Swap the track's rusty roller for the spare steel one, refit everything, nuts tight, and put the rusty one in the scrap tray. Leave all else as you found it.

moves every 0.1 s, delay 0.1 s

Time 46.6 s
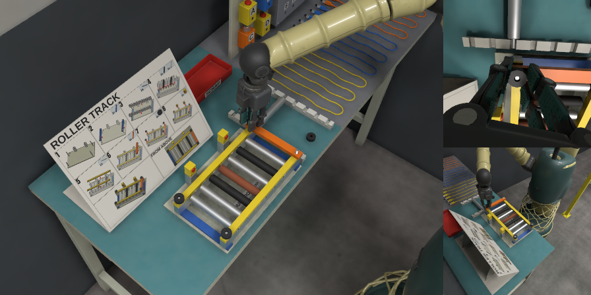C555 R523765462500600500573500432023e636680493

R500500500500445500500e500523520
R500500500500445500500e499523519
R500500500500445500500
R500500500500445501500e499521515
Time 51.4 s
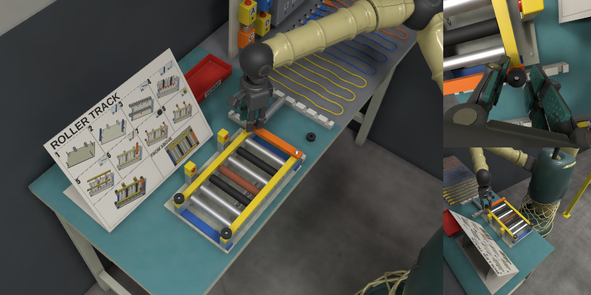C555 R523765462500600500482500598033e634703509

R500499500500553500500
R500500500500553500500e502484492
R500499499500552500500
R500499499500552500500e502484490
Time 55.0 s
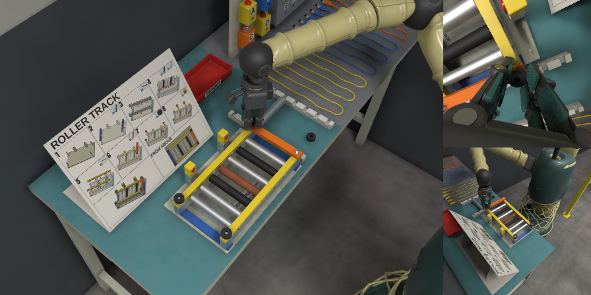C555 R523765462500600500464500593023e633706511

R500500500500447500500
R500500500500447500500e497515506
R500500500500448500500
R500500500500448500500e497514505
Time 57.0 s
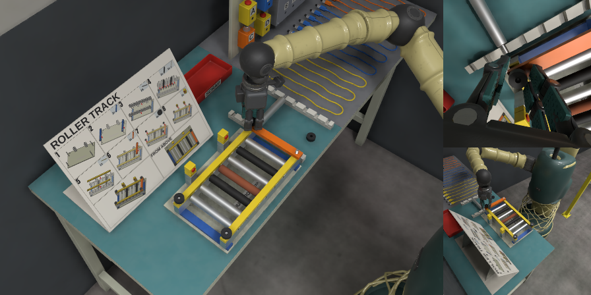C555 R523765462500600500496500400034e629725517

R500500499500552500500e503489498
R500499499500553500500
R500500499500553500500e503491498
R500499500500552500500
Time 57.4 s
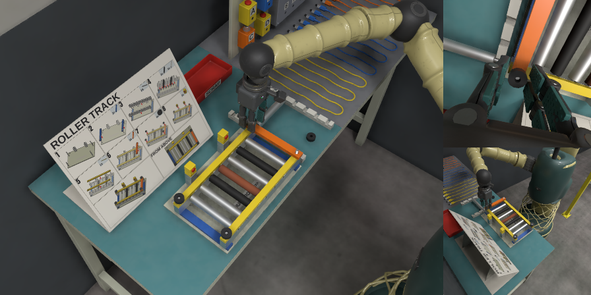C555 R523765462500600500426500433034e630720516

R500500500500552500500e503489497
R500499499500553500500
R500500499500553500500e503489497
R500499500500552500500
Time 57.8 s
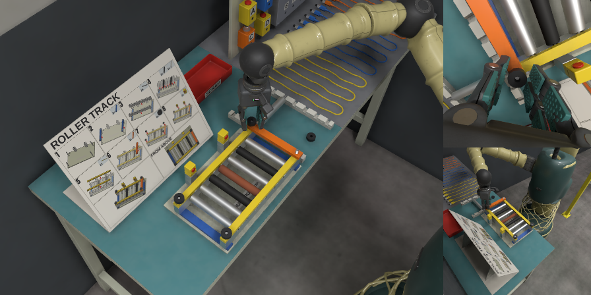C555 R523765462500600500400500506034e631715514

R500500500500552500500e503488496
R500499500500553500500
R500499499500553500500e503488495
R500499499500552500500
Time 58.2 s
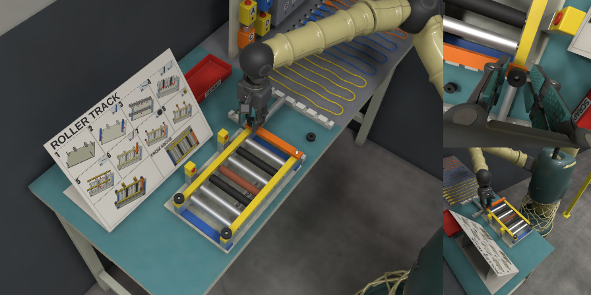C555 R523765462500600500435500576034e633709512

R500500500500552500500e503487495
R500499500500553500500
R501500499500553500500e503486494
R500499499500552500500
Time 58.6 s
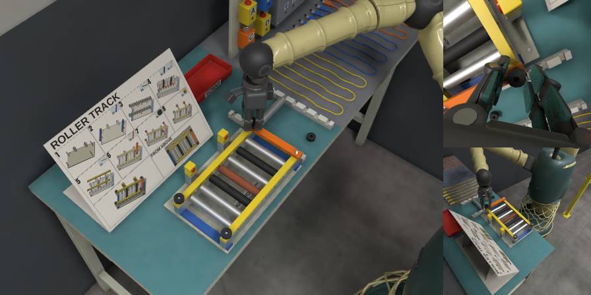C555 R523765462500600500509500600034e634703509

R500499500500552500500e503485492
R499499500500552500500
R500500499500552500500e502484491
R500499499500553500500
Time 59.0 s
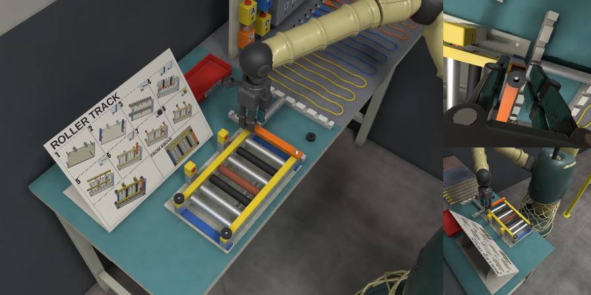C555 R523765462500600500577500564034e635696505

R500499500500553500500e503482489
R500499499500554501500
R500500499500555500500e502481487
R500499499500555500500
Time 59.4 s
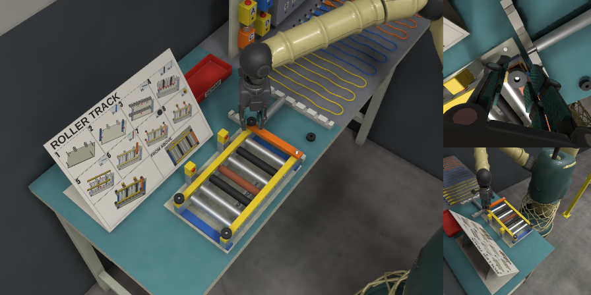C555 R523765462500600500599500487034e636687499

R500500500500555500500e501479483
R500499499500555500500e502479482
R500499499500544500500
R500499500500523500500
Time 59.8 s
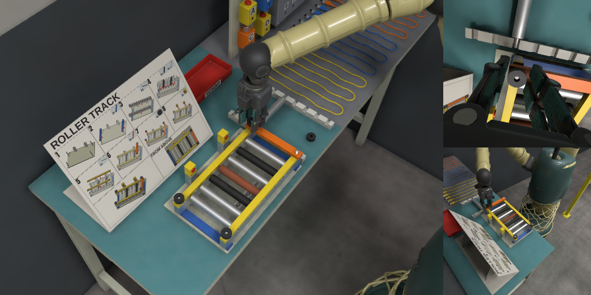C555 R523765462500600500562500422034e636678492

hold
hold
hold
R500500499500500500480
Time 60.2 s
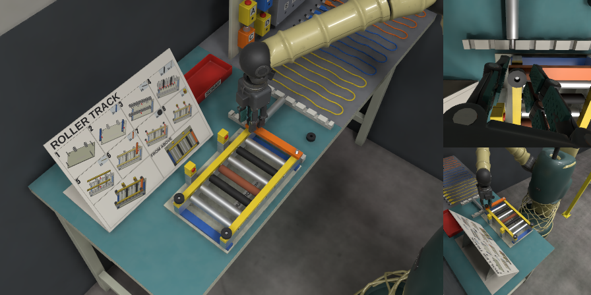C555 R523765462500600500558500418034e636677491

hold
hold
hold
R500500500500489500500e500507507
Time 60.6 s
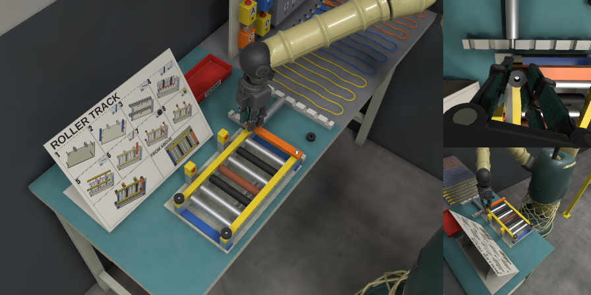C555 R523765462500600500558500418023e636677491

R500500500500467500500e500516515
R500499500500451500500e500521519
R500499500500446500500e500522519
R500499500500445501500e499522518
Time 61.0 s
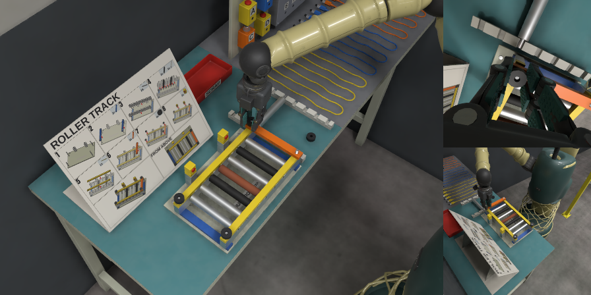C555 R523765462500600500595500468023e636685498

R500499500500445501500e499522516
R500499500500445500500e498520514
R500499500500446500500e499520513
R500499500500447501500
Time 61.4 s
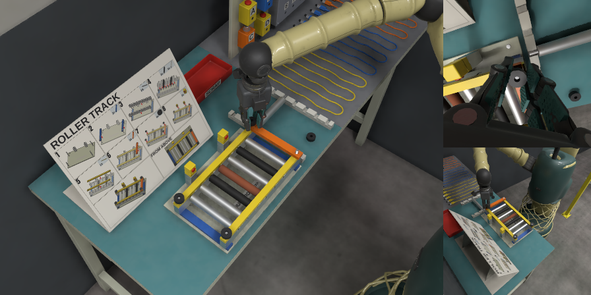C555 R523765462501600500587500549023e635694504

R500499500500448501500e498518511
R500499500500448501500
R500499500500447501500e498518510
R500499500500447501500
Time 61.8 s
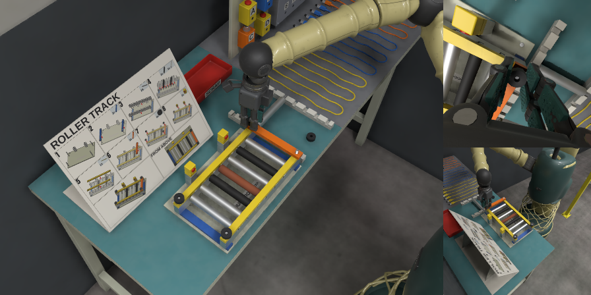C555 R523765462500600500526500596023e634701509

R500499500500448500500e498516508
R500499500500448501500
R500499500500447501500e499515507
R500499500500447500500e498516507
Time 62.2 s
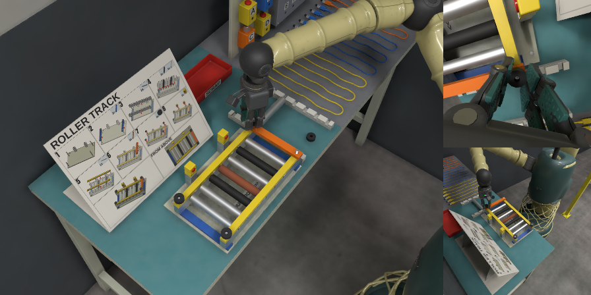C555 R523765462500600500450500586023e633708512

R500498500500448500500
R500498500500448500500e498513505
R500498500500447500500
R501498500500447500500e498513505
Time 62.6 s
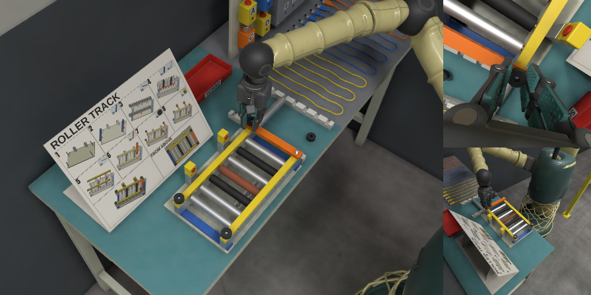C555 R523765462500600500403500524023e632714514

R501498500500447500500
R501498500500447500500e498512504
R500498500500448500500
R500498500500448500500e497512503
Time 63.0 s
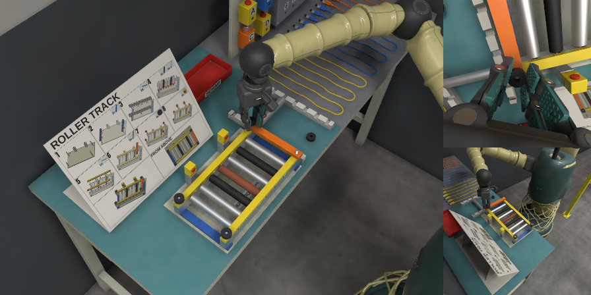C555 R523765462500600500415500448023e630719515

R501498500500447501500
R501498501500447500500e498511503
R500499500500448500500
R500501500501448500500e496511502
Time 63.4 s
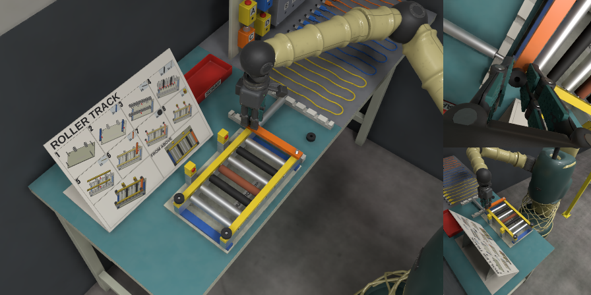C555 R523764462500600500478499402023e629724516

R501500500501456500500
R500500500500476500500
hold
hold
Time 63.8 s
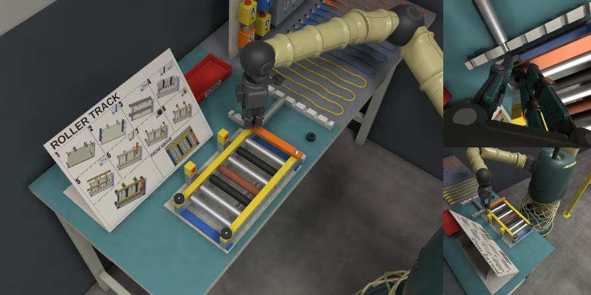C555 R523764462500600499519500402023e629726517

R506489502501507499500
R513479504501516499500e510490501
R526481508500530499500e522490506
R534492510500542500500e533493511
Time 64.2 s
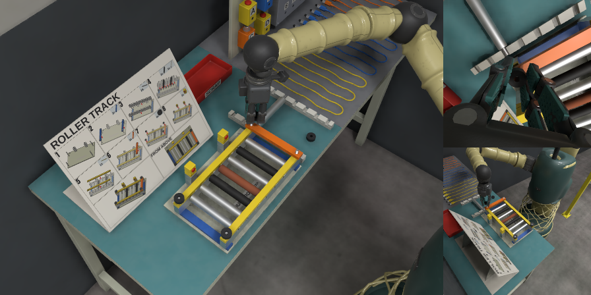C555 R529758464500600500494500400023e634723518

R536501512500548500500e537496512
R537501511500549499500e538496511
R537501511499548499500e538496510
R536504511499547500500e538500510
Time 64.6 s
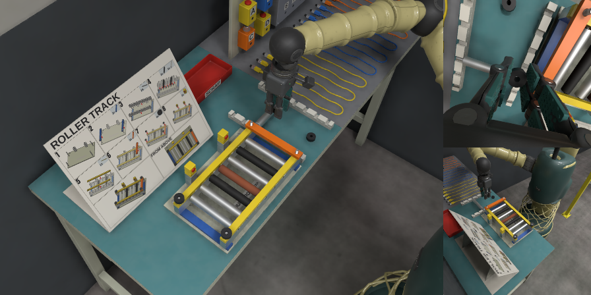C555 R544758469500600500430500429023e651721523

R532515510500542499500e534504509
R526527508500534499500e527509508
R514535504500520499500e516513507
R505538501500508500500e505515505
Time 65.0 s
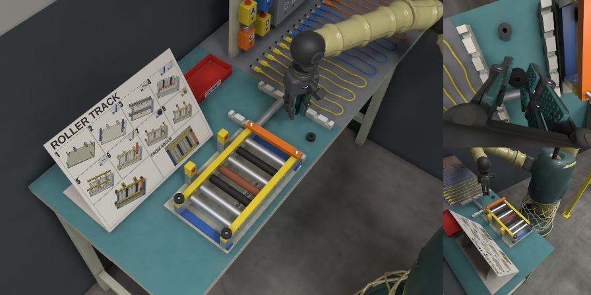C555 R555769473500600500404500471023e662725527

R500538500
R500535500
R501526500
R500516499
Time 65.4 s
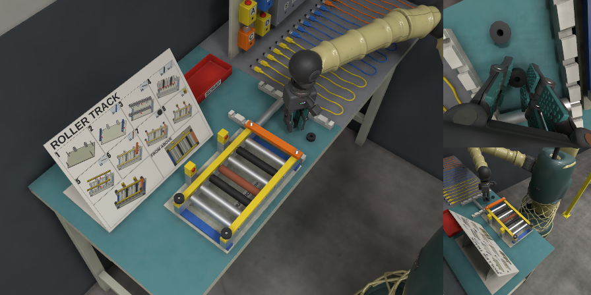C555 R556784473500600500404500473023e663730528

R500507499
hold
hold
R500501499500500500519
